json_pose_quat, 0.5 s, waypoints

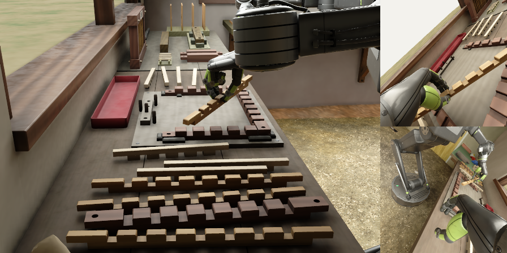R 441 -385 84, 0 0 -100, -35 94 0, 43, tips 15 18 124, 24 75 125, 7 76 125, -10 40 66, -21 39 59. L 445 65 86, 20 -7 -98, -96 20 -21, 9, tips 15 -34 124, 23 -58 125, 7 -58 125, -10 -43 56, -22 -42 50. Base. Camera 220 1016 378, 28 -89 -36, -95 -30 -1
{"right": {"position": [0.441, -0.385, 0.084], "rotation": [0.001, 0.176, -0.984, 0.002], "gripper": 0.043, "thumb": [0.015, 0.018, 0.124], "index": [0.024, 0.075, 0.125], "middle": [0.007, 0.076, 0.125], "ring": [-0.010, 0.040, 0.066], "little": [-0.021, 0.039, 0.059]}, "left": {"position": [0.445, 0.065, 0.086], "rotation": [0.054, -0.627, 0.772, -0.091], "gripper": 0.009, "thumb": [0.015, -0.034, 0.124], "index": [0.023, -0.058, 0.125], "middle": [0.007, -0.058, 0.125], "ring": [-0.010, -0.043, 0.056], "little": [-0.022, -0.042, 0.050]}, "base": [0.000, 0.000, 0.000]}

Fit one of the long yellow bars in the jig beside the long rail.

{"right": {"position": [0.441, -0.386, 0.083], "middle": [0.006, 0.076, 0.125]}, "left": {"position": [0.434, -0.034, 0.078], "rotation": [0.055, -0.798, 0.597, -0.060], "gripper": 0.000, "thumb": [0.016, -0.046, 0.120], "index": [0.022, -0.053, 0.123], "middle": [0.006, -0.051, 0.122], "little": [-0.021, -0.042, 0.051]}}
